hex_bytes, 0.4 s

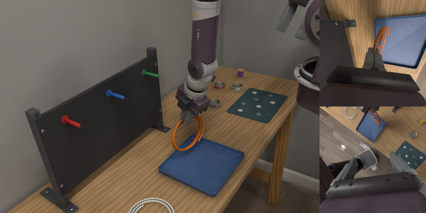R 353 284 845, -41 90 -14, -15 9 98, 94. L 42 541 814, -21 94 27, 60 34 -73, 6. Camera 691, -4 51 86, 100 8 0

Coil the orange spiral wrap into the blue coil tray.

800800800800800800000803B1488F8A580081EFFF
